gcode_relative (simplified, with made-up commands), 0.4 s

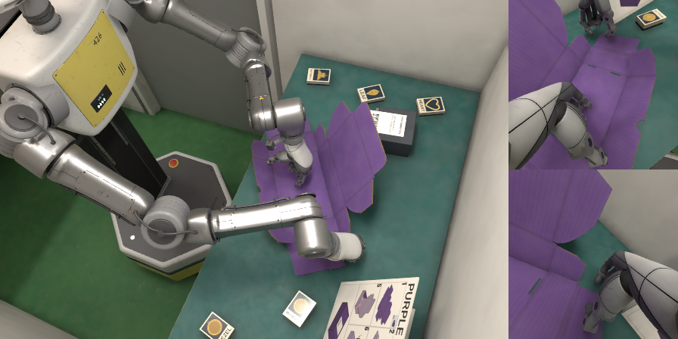R 799 -116 27, -22 5 -97, 90 40 -18, 27, tips 15 20 122, 17 81 123, 7 47 81, -11 44 71. L 581 41 44, -50 -17 -85, -86 13 49, 62, tips 10 3 133, 15 -104 136, 7 -47 80, -11 -44 71. Base. Camera 874 -486 1188, -29 39 -87, 91 39 -13

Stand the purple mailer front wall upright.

T1 G91 G1 X-9.7 Y-6.8 Z-12.7 A-0.1 B0.0 C-0.5 S27.1
T2 G91 G1 X4.1 Y-0.2 Z5.6 A1.0 B2.7 C-0.6 S62.7
T2 M100 (index) 1.3 0.4 0.0
